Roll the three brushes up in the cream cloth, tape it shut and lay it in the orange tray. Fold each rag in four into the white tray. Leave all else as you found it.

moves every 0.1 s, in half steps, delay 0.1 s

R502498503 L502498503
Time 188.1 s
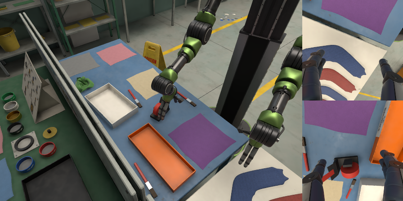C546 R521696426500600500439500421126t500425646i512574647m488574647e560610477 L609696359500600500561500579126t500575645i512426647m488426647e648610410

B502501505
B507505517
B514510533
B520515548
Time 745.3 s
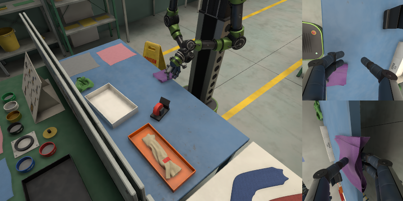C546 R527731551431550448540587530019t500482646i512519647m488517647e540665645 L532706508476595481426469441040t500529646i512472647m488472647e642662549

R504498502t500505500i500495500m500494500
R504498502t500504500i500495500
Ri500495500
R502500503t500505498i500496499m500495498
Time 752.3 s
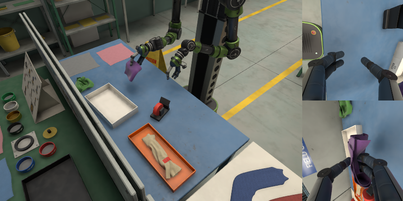C546 R466684517435558450545582535001t500491644i512510646m488509646e547685627 L531706508475595481426469441040t500529646i512472647m488472647e639681548

Re495544489 Le482550495
R503498501e495538489 Le483544496
Re496532490 L501500502e485538495
R501500502e496526493 Le488530496
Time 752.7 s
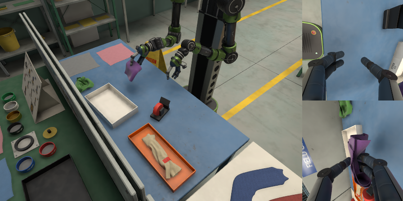C546 R466684517435557450545582535001t500491644i512510646m488509646e546692625 L532706508475595481426469441040t500529646i512472647m488472647e637690548

R501502502e497518495
hold
hold
hold
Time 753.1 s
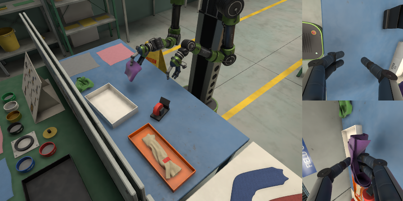C546 R466685517435557450545582535001t500491644i512510646m488509646e545696624 L532706508476595481426469441040t500529646i512472647m488472647e635694547

hold
R497498499
R491498496
R479498490502500499500
R469498484
R459498476502498496500
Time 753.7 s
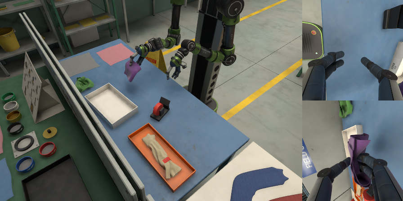C546 R464685516435558450545582536001t500491644i512510646m488509646e544696623 L532706508476595481426469441040t500529646i512472647m488472647e635694547

R452500476504498495500
R448498474504498495500
R448498474504498495500
R447498472504498495500
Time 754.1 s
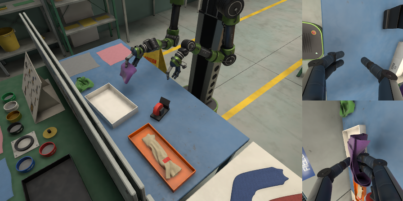C546 R457685512437560451547580537001t500491644i512510646m488509646e540695616 L532706508476595481426469441040t500529646i512472647m488472647e635694547

R447498472
R447498472502498496500
R447498472502498496500
R447498472504498495500
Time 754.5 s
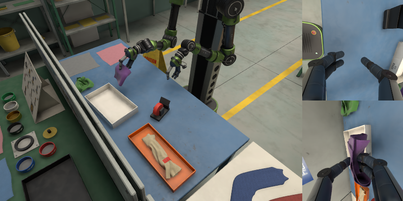C546 R447685507439563451549578540001t500491644i512510646m488509646e534693609 L532706508476595481426469441040t500529646i512472647m488472647e635694547

R450498473504498495500
R450498473504498495500
R450500470504498495500
R450500470
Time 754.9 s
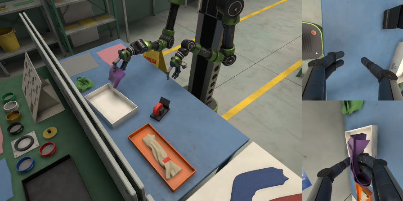C546 R439685502442566452550576542001t500491644i512510646m488509647e527689602 L532706508476595481426469441040t500529646i512472647m488472647e635694547

R450502470502500496500
R454506468502500496500
R454508465502500496500
R456510464502500496500
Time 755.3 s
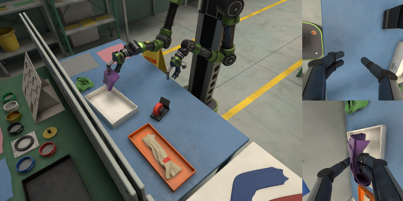C546 R429686496444568453552573544001t500491644i512510646m488509647e521685595 L532706508476595481426469441040t500529646i512472647m488472647e635694547

R456512464502500496500
R458512463502500496500
R458514463502500496500
R459514462502500496500
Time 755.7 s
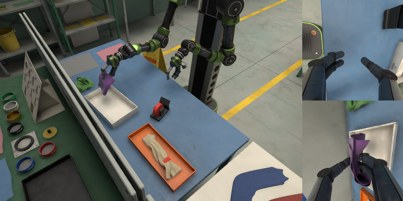C546 R422688490445570454554571545001t500491644i512510646m488509647e514679588 L532706508476595481426469441040t500529646i512472647m488472647e635694547

R460516464
R464520466503500498500
R466524469503500498500
R471530473504498495500
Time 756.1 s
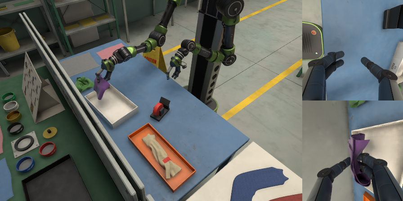C546 R414692482447572456555569546001t500491644i512510646m488509647e508672582 L532706508476595481426469441040t500529646i512472647m488472647e635694547

R477536479504498495500
R484542486504500495500
R491546494504500495500
R501548502505500492500
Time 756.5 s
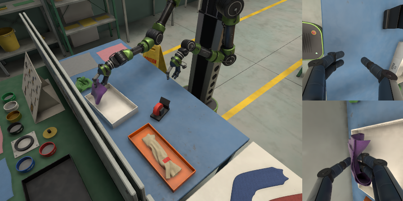C546 R410698478449575457557567548001t500491644i512510646m488509647e504665577 L532706508476595481426469441040t500529646i512472647m488472647e635694547

R509546511505500492500
R519544519506500491500
R525540524506500491500
R530538528508500490500
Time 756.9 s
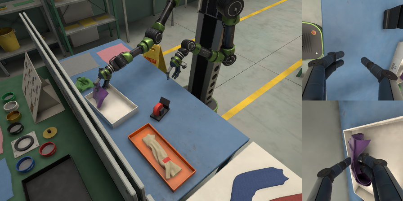C546 R411706479452578460560562550001t500491644i512510646m488509647e503664576 L532706508476595481426469441040t500529646i512472647m488472647e635694547

R534534531508500490500
R536532534508500490500
R539530535508500490500
R536528534508500490500
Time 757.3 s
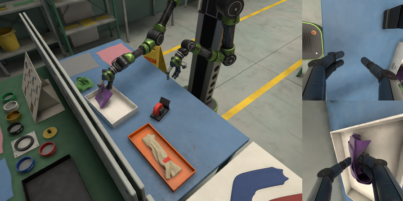C546 R416713484457582463563557553001t500491644i512510646m488509647e506669580 L532706508476595481426469441040t500529646i512472647m488472647e635694547

R534524531507500493500
R524516523506500494500
R517510515
R510504508
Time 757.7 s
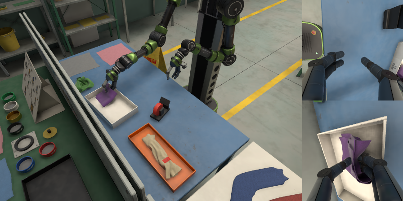C546 R421717489460586467565552555001t500491644i512510646m488510647e510674584 L532706508476595481426469441040t500529646i512472647m488472647e635694547

hold
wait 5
R502496503
hold
hold
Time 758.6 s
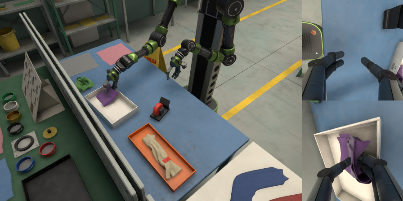C546 R423718490461586468566550556001t500491644i512510646m488510647e511675585 L532706508476595481426469441040t500529646i512472647m488472647e635694547

hold
R497500499
R493504497
R490508492
R488510489
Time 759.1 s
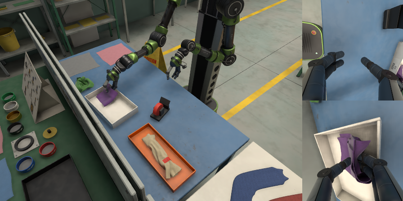C546 R422719490461586468566550556001t500491644i512510646m488510647e510675584 L532706508476595481426469441040t500529646i512472647m488472647e635694547

R484512486
R483510485
R484508486
R488504489
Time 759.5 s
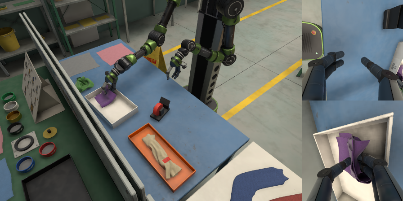C546 R419721487461586468566550556001t500491644i512510646m488510647e508671581 L532706508476595481426469441040t500529646i512472647m488472647e635694547

R493502493
hold
hold
hold
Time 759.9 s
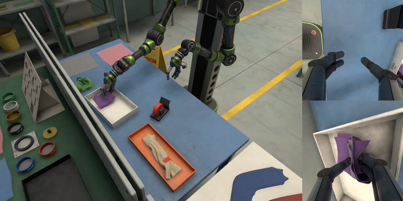C546 R418722485461586468566550556001t500491644i512510646m488510647e505668579 L532706508476595481426469441040t500529646i512472647m488472647e635694547

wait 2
R501496502t500512495i500491496m500489495
R501494502t500504498i500496498m500495497
R501492502t500494501i500504500m500504499
R501490502t500492502i500505501m500506500
R502490503t500486502i500511501m500512500
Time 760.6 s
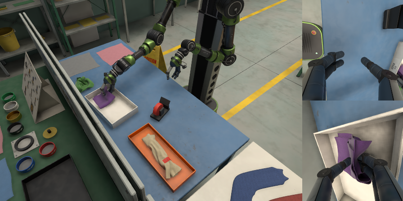C546 R418721485461586468566550556003t500490644i512511646m488510646e505668579 L532706508476595481426469441040t500529646i512472647m488472647e635694547

R503488505t500492501i500506501m500507501
R503488505t500492500i500508500m500508500
R506486506t500497500i500503500m500504500
R508486509t500494500i500506500m500506500
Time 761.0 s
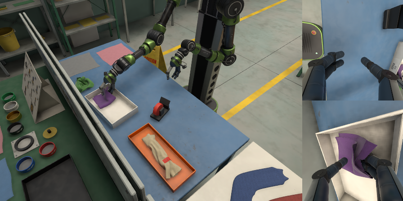C546 R418720485461586468566550556023t500479646i512519647m488519647e506669579 L532706508476595481426469441040t500529646i512472647m488472647e635694547

R512484511t500496500
R517480515t500496500i500504500m500504500
R522476519m500502500
R528468525
